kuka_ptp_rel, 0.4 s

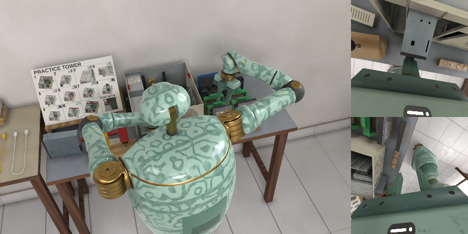R joints 71 92 -53 123 -111 118 64, 322 -388 1081, -6 20 -98, -94 -33 -1, 38. L joints 92 0 -111 90 85 -78 107, 461 -74 889, 33 -9 -94, -26 -97 0, 0. Torso joints 345. Base. Camera -713 346 2238, 64 -30 -70, -48 -88 -6

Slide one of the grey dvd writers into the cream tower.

R: PTP_REL {A1 0.02, A2 0.02, A3 0.01, A4 0.07, A5 0.02, A6 0.00, A7 0.05}
L: PTP_REL {A1 -2.02, A2 -2.95, A3 2.44, A4 -12.56, A5 2.45, A6 2.11, A7 -10.98}
